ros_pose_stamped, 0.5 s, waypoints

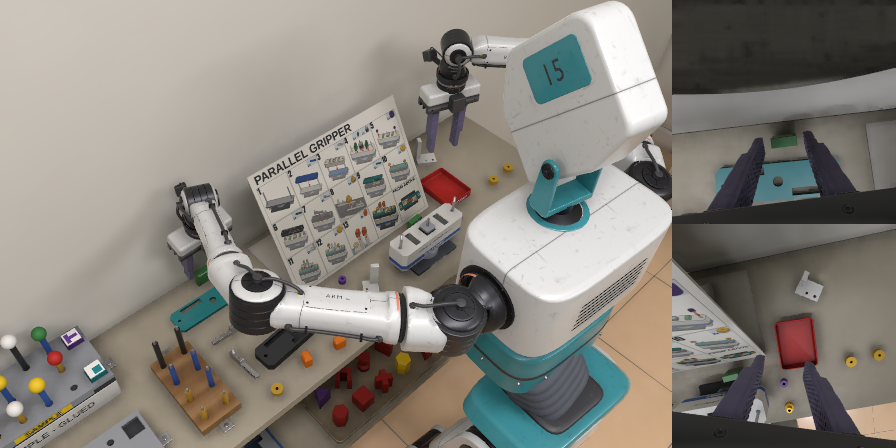R 500 -180 1022, 0 0 -100, -26 -97 0, 52. L 607 429 910, 24 2 -97, 11 -99 1, 52. Base. Camera -320 747 2070, 54 -40 -74, -60 -80 0
right_pose: {position: {x: 0.4996, y: -0.1803, z: 1.0225}, orientation: {x: -0.992, y: 0.130, z: 0.002, w: 0.002}}
right_gripper: {position: 0.0515}
left_pose: {position: {x: 0.6070, y: 0.4287, z: 0.9101}, orientation: {x: -0.991, y: -0.053, z: -0.123, w: 0.004}}
left_gripper: {position: 0.0518}
base: {forward: 0.0000, left: 0.0000, turn_left: 0.000}

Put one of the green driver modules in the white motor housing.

right_pose: {position: {x: 0.4993, y: -0.1801, z: 1.0226}, orientation: {x: -0.992, y: 0.130, z: 0.002, w: 0.002}}
left_pose: {position: {x: 0.6074, y: 0.4285, z: 0.8962}, orientation: {x: -0.991, y: -0.053, z: -0.123, w: 0.004}}
base: {forward: -0.0001, left: 0.0000, turn_left: 0.000}
